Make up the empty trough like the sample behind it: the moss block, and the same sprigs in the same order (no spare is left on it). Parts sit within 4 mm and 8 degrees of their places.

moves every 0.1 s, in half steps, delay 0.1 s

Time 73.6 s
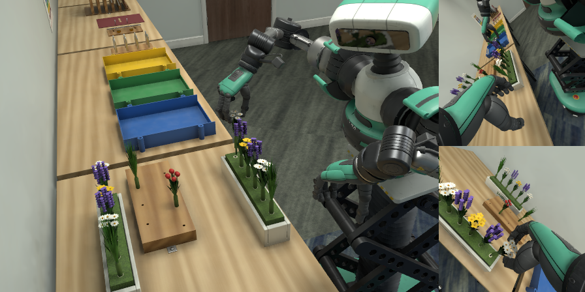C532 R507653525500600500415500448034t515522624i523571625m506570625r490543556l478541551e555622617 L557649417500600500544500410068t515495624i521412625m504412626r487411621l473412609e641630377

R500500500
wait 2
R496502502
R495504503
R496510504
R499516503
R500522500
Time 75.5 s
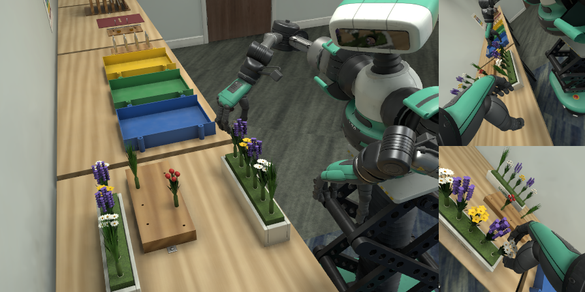C532 R506661525500600502414501448034t515522624i523571625m506570625r490543556l478541551e555624617 L557649416500600500544500410068t515495624i521412625m504412626r487411621l473412609e641630377

Rt500499500i500501500m500501500
Rt500499500i500502500m500502500
Rt500499500i500503500m500503500
R500496500t500498500i500503500m500503500
R501480502t500491500i500508500m500509500r500499504l500500502
R500458504t500487500i500513500m500514500l500499503
R496434520t500484500i500516500m500517500r500498507l501498506
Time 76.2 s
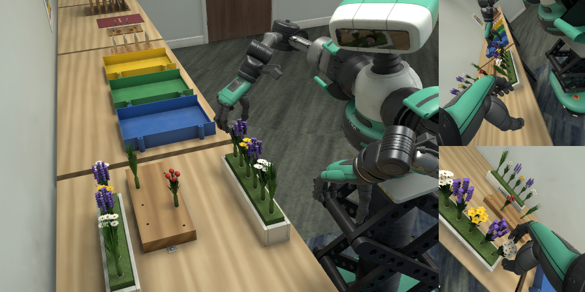C532 R506659525500600502414501448050t515514624i524579625m506578625r490542558l478541552e554624617 L557649417500600500544500410068t515495624i521412625m504412626r487411621l473412609e641630377

R491420540t500488500i500513500m500513500
R485420564r500501503l500500503
R481428579r500500502l500500502
R476438586r500500502l500500502
R474446582
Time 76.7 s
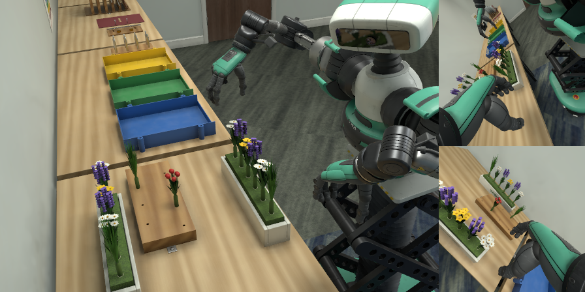C532 R503640539500600502414501448080t515500624i524594625m506594625r490541564l478540558e560622620 L557649417500600500544500410068t515495624i521412625m504412626r487411621l473412609e641630377

R479458564r500499501
R484470544r500499501
R491484522500500500500
hold
hold
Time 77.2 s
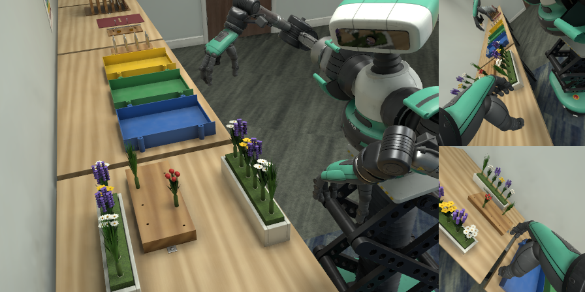C532 R498632552500600502414501448080t515499624i524594625m506594625r490540566l478539559e565623622 L557649416500600500544500410068t515495624i521412625m504412626r487411621l473412609e641630377

hold
R500500500
hold
hold
R500502500
hold
R500500500
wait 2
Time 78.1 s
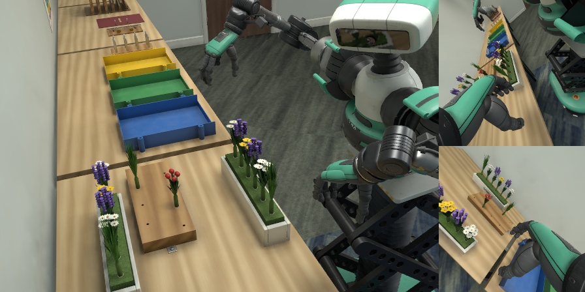C532 R498632552500600502414501449080t515499624i524594625m506594625r490540566l478539559e566623622 L557649417500600500544500410068t515495624i521412625m504412626r487411621l473412609e641630377

hold
hold
hold
hold
hold
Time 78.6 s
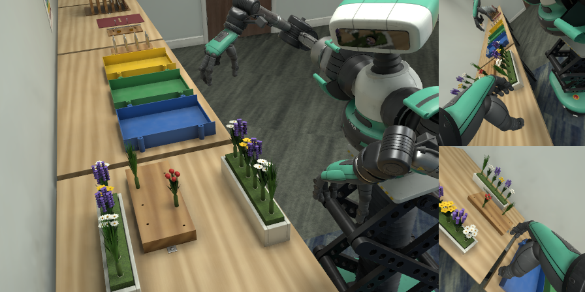C532 R498632552500600502414501449080t515499624i524594625m506594625r490540566l478539559e565623622 L557649417500600500544500410068t515495624i521412625m504412626r487411621l473412609e641630377

done
